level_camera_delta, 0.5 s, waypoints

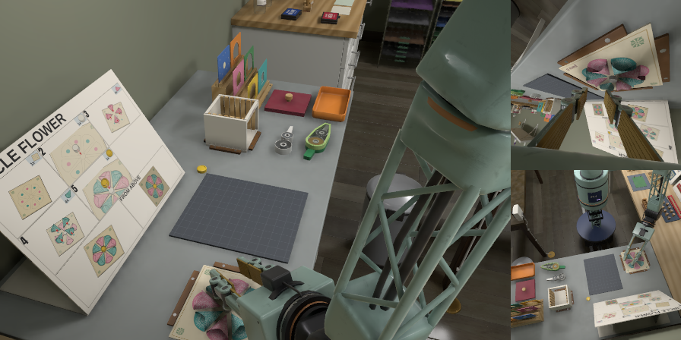R -37 621 477, -44 52 73, -86 0 -52, 45. Camera 666, 0 62 78, 100 -1 0

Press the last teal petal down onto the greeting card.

R503509501497500498500
